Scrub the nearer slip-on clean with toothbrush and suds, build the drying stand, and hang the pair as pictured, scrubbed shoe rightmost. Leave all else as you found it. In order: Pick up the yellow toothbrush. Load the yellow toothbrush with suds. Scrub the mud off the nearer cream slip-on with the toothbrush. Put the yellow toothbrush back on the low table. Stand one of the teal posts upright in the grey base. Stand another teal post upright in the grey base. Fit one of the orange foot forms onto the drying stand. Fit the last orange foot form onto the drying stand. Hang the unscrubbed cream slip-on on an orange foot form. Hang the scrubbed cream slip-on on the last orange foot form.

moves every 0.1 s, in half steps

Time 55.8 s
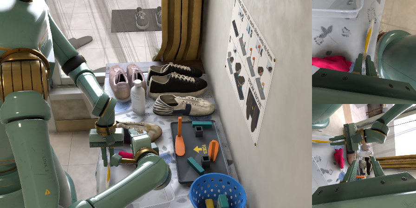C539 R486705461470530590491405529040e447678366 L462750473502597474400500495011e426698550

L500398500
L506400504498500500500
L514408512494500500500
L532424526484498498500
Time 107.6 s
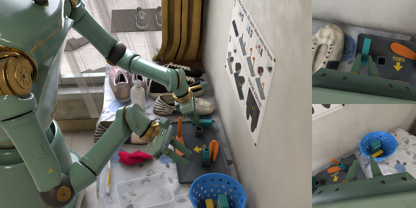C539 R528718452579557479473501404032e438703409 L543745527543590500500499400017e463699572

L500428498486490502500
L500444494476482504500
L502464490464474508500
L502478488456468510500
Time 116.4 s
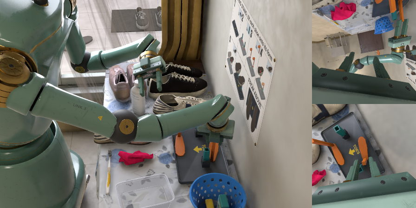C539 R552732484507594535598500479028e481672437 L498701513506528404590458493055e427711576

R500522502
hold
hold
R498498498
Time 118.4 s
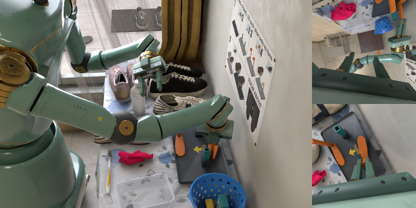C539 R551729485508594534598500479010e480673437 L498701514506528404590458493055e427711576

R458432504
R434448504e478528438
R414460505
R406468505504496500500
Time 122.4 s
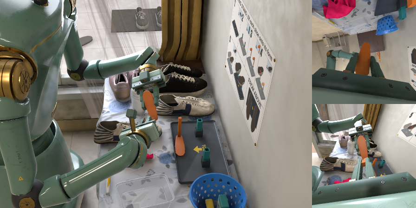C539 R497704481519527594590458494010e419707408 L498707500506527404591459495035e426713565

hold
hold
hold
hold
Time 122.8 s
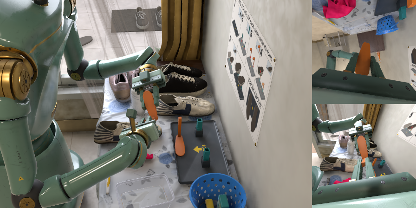C539 R497704481519527594590458494010e419707408 L498707500506527404591459495035e426713565

hold
hold
R500498500500500500518
hold
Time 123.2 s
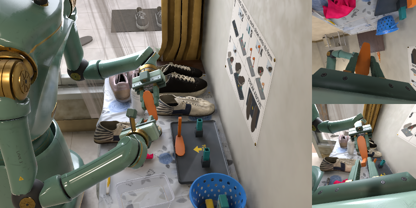C539 R497704481519528594590458494022e420707408 L498707500506527404591459495035e426713565

L498498500
hold
hold
hold
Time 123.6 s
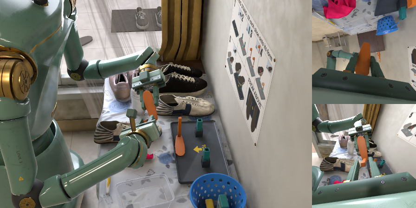C539 R497704481519527594590458494028e419707408 L498707500506527404591459494035e426713565

R498498494
R492490464
R486482430
R485484408 L502498498502500494500
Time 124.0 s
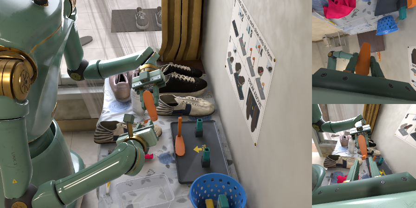C539 R495701471519527594590458494028e417705402 L498707500507527404591458494035e426713565

R487488400e474470442 L506498494506498488500
R491494398e476470450 L516498488512494478500e496504470
R493496406e482470456 L524498482518490466500e494502456
R494498428 L528498478526490456500e492500450
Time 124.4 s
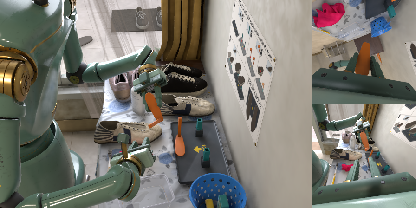C539 R493700450520527594590458494028e412698390 L502707497517535408581442493035e426713559

R496500452 L532500476530490452500e492500446
R498500476 L534498476532490450500
L534496476536490452500
L532496478538492454500
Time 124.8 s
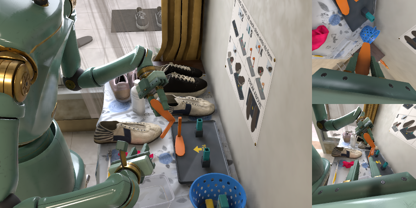C539 R493701446519527594590458494028e411696388 L508707493535546419560422482035e425713549

L532496478540494456500
L532496478544496458500
L532496478546496460500
L532496478546496462500
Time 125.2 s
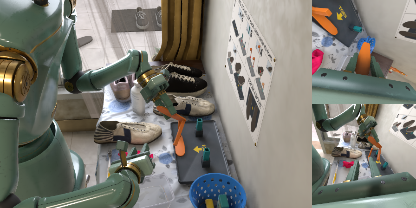C539 R493701446519527594590458494028e411696388 L517706487556557439533418454035e427712543

L530494478548498464500
L530494478552500468500
L530496478552500470500
L530496478552500472500
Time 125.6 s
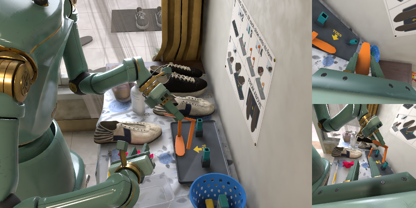C539 R493701446519527594590458494028e411696388 L523706483568561459518432429035e433710538

L528494480554500476500
L528494480556500480500e556480482
L528494480558500484500e566476488
L528494482558500486500e558472476
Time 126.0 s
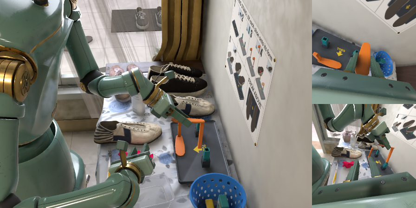C539 R493701446519527594590458494028e411696388 L529705479578561486510466407035e444706534

L524496482554502490500e544470468
L518506486544500492500
L514516490530500494500
L506520494516500498500
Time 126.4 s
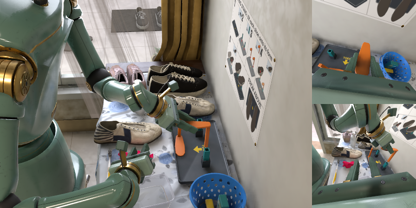C539 R493701446519527594590458494028e411696388 L534707476582558507509499400035e451701529

L502518498506502500500
L498510500
L498504500500500500500
hold
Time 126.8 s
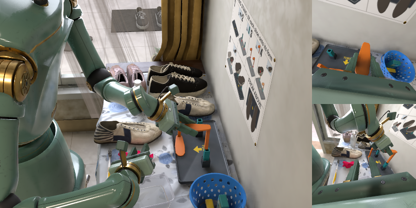C539 R493701446519527594590458494028e411696388 L534709476581558507508501400035e452701529

hold
L502502502
L504506504500498500500
L506510506
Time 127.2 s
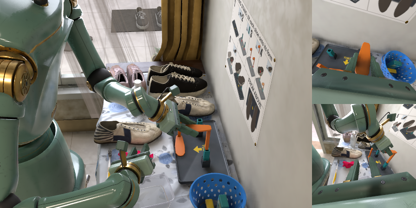C539 R493701446519527594590458494028e411696388 L535710476581558508509501400035e452701529

L504510504
L502512504500498500500
L500512502
L500508502
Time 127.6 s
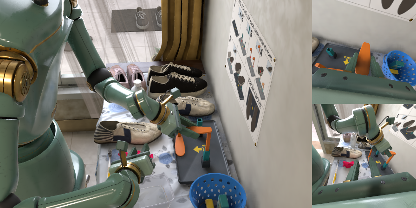C539 R493701446519527594590458494028e411696388 L536713477581558509510501401035e452701529

L500504502
L500502500
hold
hold
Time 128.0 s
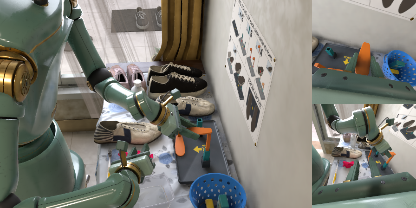C539 R493701446519527594590458494028e411696388 L536714477581558509510501401035e452701530

hold
L498508500
L498520500
L500526502
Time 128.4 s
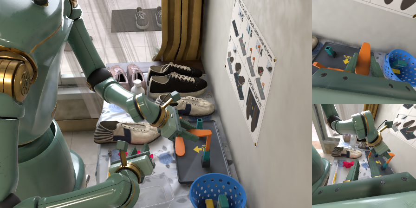C539 R493701446519527594590458494028e411696388 L536716477581558509510501401035e452701530

L500524500
L498518500
L498510500
L498504500
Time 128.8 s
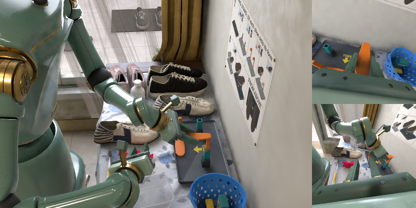C539 R493701446519527594590458494028e411696388 L536720477581557509510501401035e451702531

L500504500
hold
hold
L500504500500500502520
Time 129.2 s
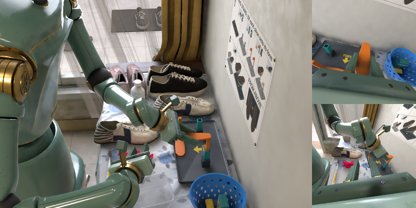C539 R493701446519527594590458494028e411696388 L536720477582557509510501401035e451702531

Le508500506
hold
hold
hold
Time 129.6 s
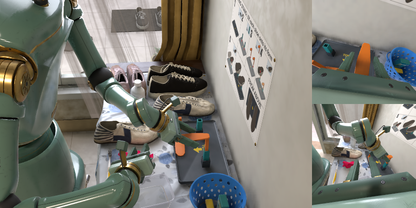C539 R493701446519527594590458494028e411696388 L536721477581558509510501401055e453702532

hold
L488484500498500500500
L466458498
R500498502 L448444500492502498500
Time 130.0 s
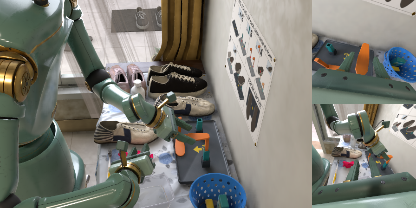C539 R493701446519527594590458494028e411696388 L531715476581558507510499400055e450702531

R502500506498500502500 L440448504480504494500
R508504520492500504500 L442464512468506492500
R516510540486500508500 L444478518456506490500e456534572
R526516560478502512500 L444488520448510488500
